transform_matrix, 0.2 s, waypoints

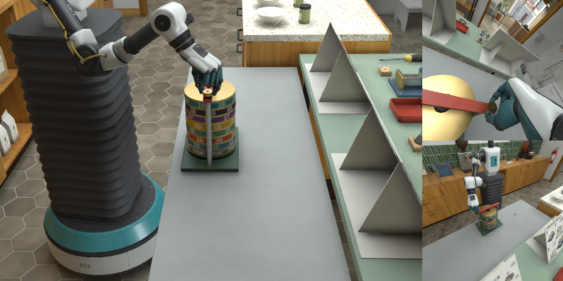R 576 -400 269, 0 1 -100, 98 -19 0, 10, tips 14 29 124, 15 65 125, 7 44 65, -9 40 58, -21 40 52. Base. Camera 830 -1594 878, -17 83 -54, 98 19 -2
matrix: 0.188 0.982 -0.002 0.576 0.982 -0.188 0.007 -0.400 0.007 -0.003 -1.000 0.269; gripper: 0.010; thumb: 0.014 0.029 0.124; index: 0.015 0.065 0.125; middle: 0.007 0.044 0.065; ring: -0.009 0.040 0.058; little: -0.021 0.040 0.052
base: 0.000 0.000 0.000

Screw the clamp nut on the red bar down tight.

matrix: 0.673 0.739 -0.004 0.575 0.739 -0.673 0.001 -0.402 -0.002 -0.004 -1.000 0.269; gripper: 0.000; thumb: 0.018 0.044 0.120; index: 0.018 0.047 0.119; middle: 0.007 0.045 0.063; ring: -0.010 0.041 0.057; little: -0.021 0.041 0.052
